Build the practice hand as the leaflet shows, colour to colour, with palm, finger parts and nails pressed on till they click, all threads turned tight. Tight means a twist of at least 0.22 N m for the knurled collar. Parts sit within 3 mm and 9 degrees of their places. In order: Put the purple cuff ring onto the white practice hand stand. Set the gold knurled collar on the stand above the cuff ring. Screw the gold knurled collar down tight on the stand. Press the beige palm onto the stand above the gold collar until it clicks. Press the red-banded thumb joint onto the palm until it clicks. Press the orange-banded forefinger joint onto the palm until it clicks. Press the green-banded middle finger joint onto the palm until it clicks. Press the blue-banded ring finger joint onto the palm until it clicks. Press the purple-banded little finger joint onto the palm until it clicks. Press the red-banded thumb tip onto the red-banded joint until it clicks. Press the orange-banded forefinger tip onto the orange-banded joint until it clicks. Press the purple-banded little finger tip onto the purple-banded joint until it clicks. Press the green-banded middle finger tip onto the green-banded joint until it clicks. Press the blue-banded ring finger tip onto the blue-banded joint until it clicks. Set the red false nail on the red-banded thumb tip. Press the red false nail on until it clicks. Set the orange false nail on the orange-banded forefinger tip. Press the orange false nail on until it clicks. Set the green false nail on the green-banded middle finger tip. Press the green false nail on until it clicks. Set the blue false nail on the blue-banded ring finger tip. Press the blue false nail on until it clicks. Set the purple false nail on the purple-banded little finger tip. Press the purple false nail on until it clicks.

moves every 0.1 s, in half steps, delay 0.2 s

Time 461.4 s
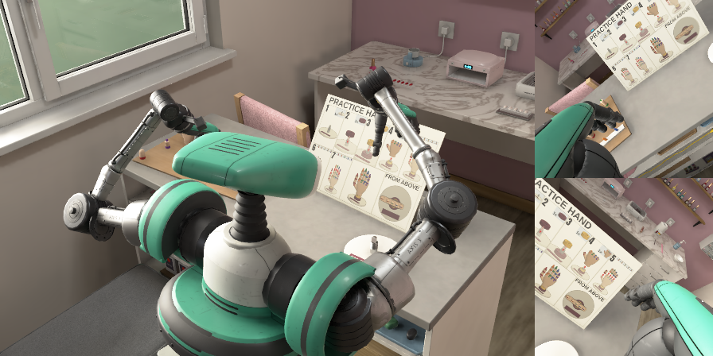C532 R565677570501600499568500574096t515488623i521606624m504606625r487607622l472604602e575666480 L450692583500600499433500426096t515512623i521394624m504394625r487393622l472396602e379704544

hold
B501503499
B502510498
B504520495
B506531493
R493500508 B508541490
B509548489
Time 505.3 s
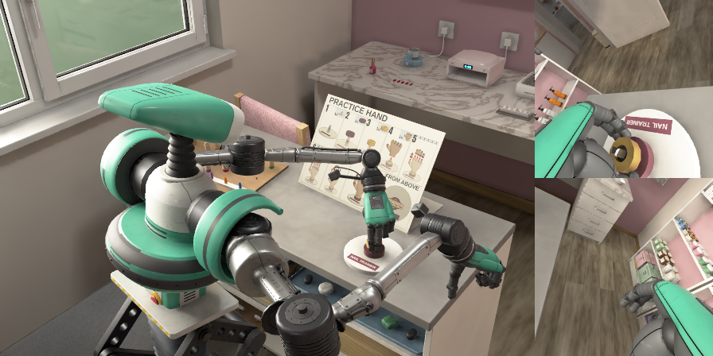C532 R594718481500600500593500536076t515501624i523592626m506593625r490540566l478539560e506680420 L556746558505600496501503600041t511482624i523426625m509425628r490457556l478458551e475695594

Rt500496500i501502500m500501501r500500501l500500501 Li501494501m498495499r500503505
Rm500501500 Lt502501500i501501500m499502500r500503504l501501506
Li500503500r500502504
L500496500i500502500r500500502l501501504
L498476501r500500502
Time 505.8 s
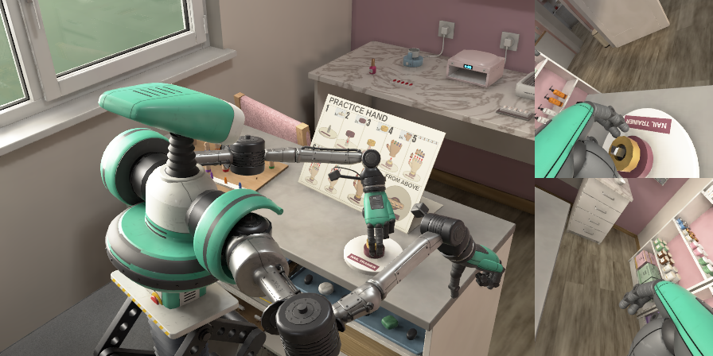C532 R594717481500600500593500536070t515505625i524590626m506590625r490540566l479539560e506680420 L556746558505600497501503600060t514490624i524415625m506415625r490461563l478460557e475695594

L495454506503498500500e497474520
L480448527503490500500r500499501e474466566
L459456549500478500500r500499501e449474608
L439470569496470501500e428494626
R498498504 L428476579496466501500
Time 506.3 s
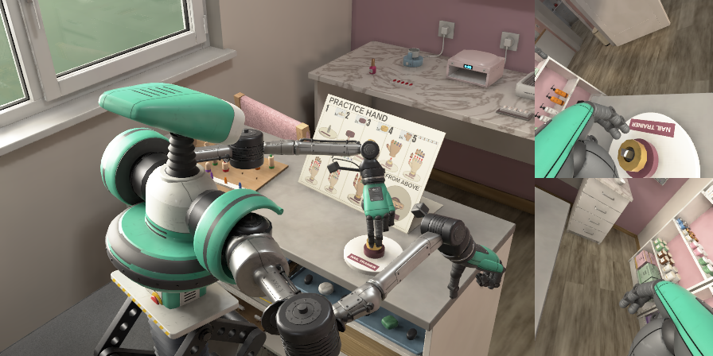C532 R594718481500600500593500536071t515504625i524590626m506590625r490540567l479539560e506680420 L553738561505600499496501600059t514490624i524417625m506416625r490460565l479461559e470690607

R490500517500496500500 L425480584497464502500
R481502536500492500500 L425480584498464501500
R470506561500484500500 L425482584498464501500e397488576
R461508582500478500500 L425482584498464501500e395484563
R454510597500474500500 L426482585498464501500e394486552
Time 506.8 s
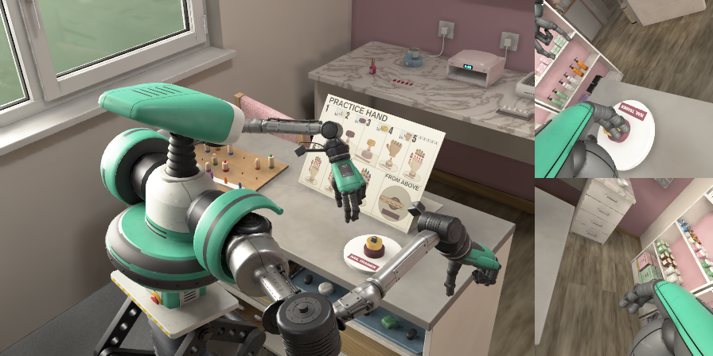C532 R592718486500600500592500539071t515504625i524590626m506590625r490540567l479539560e507680420 L536732583505600499466502594059t514490624i524417625m506416625r490460566l479461559e445689633

R452510601500474500500 L428480584498464501500e396488540
R452512601500474500500 L428482584500466503500e396490530
R452514601500472500500 L428482584500466503500e398490522
R451518599501472502500 L426484585500464503500e399490514
R451522599501474502500 L426486585498464501500e396492506
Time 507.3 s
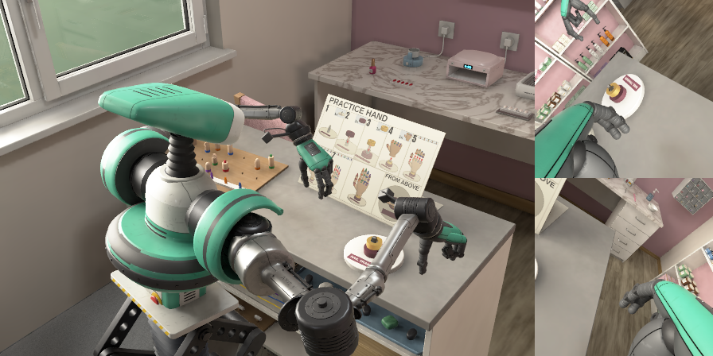C532 R580721512500600500580500559071t515504625i524590626m506590625r490540567l479539560e518681426 L517727605505600501438502578059t514490624i524417625m506416625r490460566l479461559e417686644

R452522598500474500500 L426482585498464501500
R452526598500474500500 L425486584500466503500
R454528597502476499500 L428488584500466503500
R454530597503476500500 L428490584500464503500
R453532595503474500500 L426492585500464503500
